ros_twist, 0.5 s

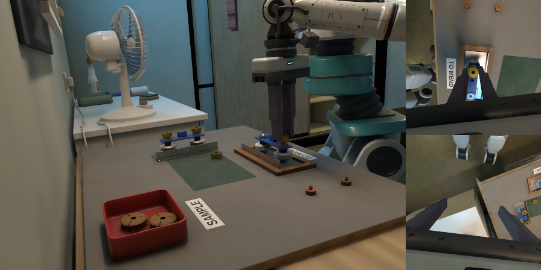R 372 8 353, 0 0 -100, 0 100 0, 128. L 246 464 87, 0 0 -100, 72 69 0, 25. Base. Camera 295 1189 273, 17 -95 -24, -98 -16 -8

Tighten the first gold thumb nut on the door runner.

right_twist: {linear: {x: 0.000, y: 0.000, z: 0.000}, angular: {x: 0.00, y: 0.00, z: 0.00}}
right_gripper: {position: 0.128}
left_twist: {linear: {x: 0.001, y: 0.001, z: 0.000}, angular: {x: 0.00, y: 0.00, z: -2.09}}
left_gripper: {position: 0.000}
cmd_vel: {linear: {x: 0.000, y: 0.000}, angular: {z: 0.000}}
